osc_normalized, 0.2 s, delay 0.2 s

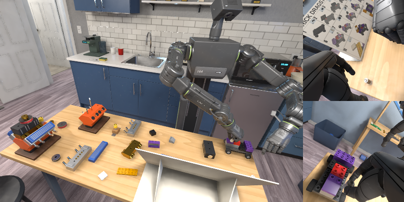R 459 80 951, -20 7 -98, 35 94 0, 3, tips 13 29 104, 13 53 105, 6 38 53, -8 35 47, -18 35 42. L 564 178 991, 0 0 -100, -57 82 0, 30, tips 12 -10 105, 13 -68 106, 5 -36 62, -8 -34 55, -18 -33 50. Base. Camera 1057 -343 1508, -86 -2 -51, -4 100 4

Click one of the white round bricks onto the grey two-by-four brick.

[0.000, 0.000, 0.000, 0.000, 0.000, 0.000, 1.00, 0.000, 0.000, 0.000, 0.000, 0.000, 0.000, 0.000, 0.000, 0.000, 0.000, 0.000, 0.000, 0.000, 0.000, 0.000, 0.000, -0.002, 0.001, 0.000, 0.000, 0.000, 0.27, 0.000, 0.000, 0.000, 0.000, 0.000, 0.000, 0.000, 0.000, 0.000, 0.000, 0.000, 0.000, 0.000, 0.000, 0.000, 0.000, 0.000, 0.000]
